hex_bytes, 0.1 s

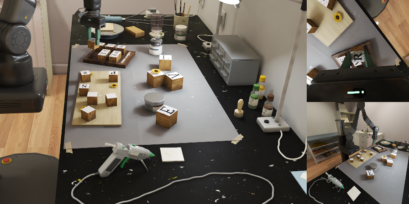R -245 647 1680, 0 100 -1, -86 0 51, 37. Base. Camera 764, 2 49 87, 100 -5 0

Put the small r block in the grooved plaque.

6D488E80780E7EB6FBC08800800800
